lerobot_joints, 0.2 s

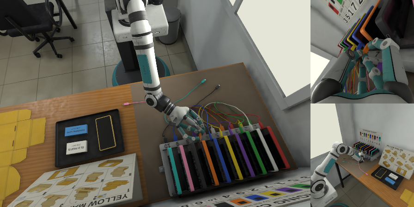R joints -5 47 96 -47 -56 -145, 801 215 915, 73 67 -11, -18 4 -98, 0, tips 0 -9 148, 35 -12 146, 4 2 149, -5 8 148, -9 -3 148. Torso joints 564. Base. Camera 921 6 1599, -39 5 -92, 18 98 -2
{"j1.pos": -4.6, "j2.pos": 46.8, "j3.pos": 96.4, "j4.pos": -47.3, "j5.pos": -56.3, "j6.pos": -145.3, "grip.pos": 0, "thumb_x.pos": 0.0, "thumb_y.pos": -9.2, "thumb_z.pos": 147.5, "index_x.pos": 34.8, "index_y.pos": -12.3, "index_z.pos": 145.7, "middle_x.pos": 3.8, "middle_y.pos": 1.6, "middle_z.pos": 149.0, "ring_x.pos": -5.3, "ring_y.pos": 8.2, "ring_z.pos": 148.3, "little_x.pos": -9.2, "little_y.pos": -2.5, "little_z.pos": 147.9, "t1.pos": 564.3, "forward.pos": 0.0, "left.pos": 0.0, "turn_left.pos": 0.0}

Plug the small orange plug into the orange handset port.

{"j1.pos": -4.7, "j2.pos": 47.4, "j3.pos": 95.6, "j4.pos": -46.9, "j5.pos": -56.7, "j6.pos": -145.3, "grip.pos": 0, "thumb_x.pos": 0.0, "thumb_y.pos": 1.1, "thumb_z.pos": 142.0, "index_x.pos": 24.8, "index_y.pos": -8.5, "index_z.pos": 142.2, "middle_x.pos": -7.9, "middle_y.pos": -10.8, "middle_z.pos": 140.1, "ring_x.pos": 4.3, "ring_y.pos": -6.0, "ring_z.pos": 137.7, "little_x.pos": 6.3, "little_y.pos": 1.8, "little_z.pos": 137.7, "t1.pos": 564.3, "forward.pos": 0.1, "left.pos": 0.2, "turn_left.pos": 0.0}
